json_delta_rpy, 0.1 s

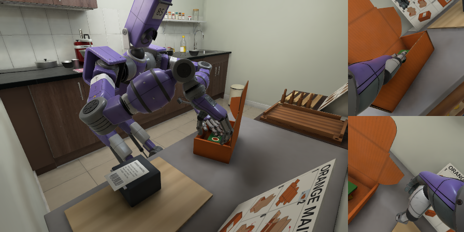R 602 -258 933, -2 0 -100, 100 2 -2, 63, tips 15 8 124, 21 85 125, 4 86 125, -12 86 122. L 499 -9 782, 11 -6 -99, -87 47 -13, 30, tips 54 -105 74, 27 -144 96, 4 -156 99, -18 -145 96. Base. Camera 728 -759 1238, -42 80 -43, 88 47 0

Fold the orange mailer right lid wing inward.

{"right": {"position": {"x": 13.6, "y": 2.3, "z": -4.0}, "rotation": {"roll": -0.2, "pitch": 1.0, "yaw": 0.0}}, "left": {"position": {"x": -0.2, "y": 0.2, "z": -1.9}, "grip": 0.30, "thumb": {"thumb_x": 1.0, "thumb_y": 0.3, "thumb_z": -0.1}, "ring": {"ring_x": 0.0, "ring_y": -1.8, "ring_z": -0.8}}}
